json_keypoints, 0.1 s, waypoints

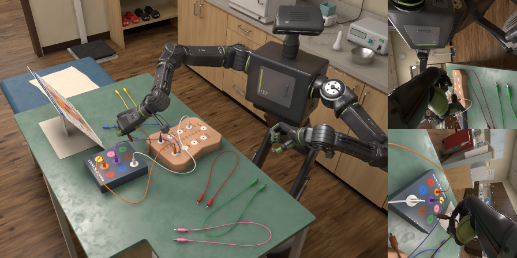R 628 -344 1052, -17 -54 -82, 96 -28 -1, 0, tips 19 40 105, 20 49 106, 6 45 63, -10 43 56, -22 42 51. L 365 147 1088, 44 -59 -68, 80 60 -1, 12, tips 18 -28 106, 18 -66 107, 7 -44 74, -10 -41 66, -21 -39 60. Base. Camera 1345 589 1989, -60 -50 -62, -64 77 1
{"right": {"points": [647.9, -278.9, 1151.2, 618.4, -341.1, 1052.4, 637.6, -346.7, 1052.2], "thumb": [18.7, 40.0, 105.4], "index": [19.9, 49.1, 106.3], "middle": [6.5, 44.5, 62.9], "ring": [-9.7, 43.1, 56.3], "little": [-21.8, 41.5, 51.3]}, "left": {"points": [312.4, 217.7, 1169.3, 377.8, 156.4, 1087.9, 352.5, 137.2, 1088.2], "thumb": [17.6, -27.9, 106.5], "index": [17.7, -65.7, 107.4], "middle": [6.6, -43.7, 74.0], "ring": [-9.6, -40.5, 66.0], "little": [-20.9, -38.8, 59.9]}, "base": [0.0, 0.0, 0.000]}

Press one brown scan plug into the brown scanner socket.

{"right": {"points": [650.3, -269.2, 1115.3, 638.1, -346.6, 1023.8, 658.5, -347.0, 1023.7], "thumb": [19.6, 51.8, 98.4], "index": [21.8, 38.0, 99.2], "middle": [6.4, 44.1, 63.4], "ring": [-9.8, 43.3, 56.1], "little": [-21.2, 40.8, 52.0]}, "left": {"points": [311.9, 217.4, 1168.6, 378.1, 155.9, 1088.0, 352.5, 136.5, 1088.2], "thumb": [17.7, -28.2, 106.3], "index": [17.7, -65.8, 107.3], "middle": [6.6, -43.7, 74.1], "ring": [-9.7, -40.6, 64.5], "little": [-20.7, -38.7, 60.0]}, "base": [-0.5, 0.2, 0.000]}
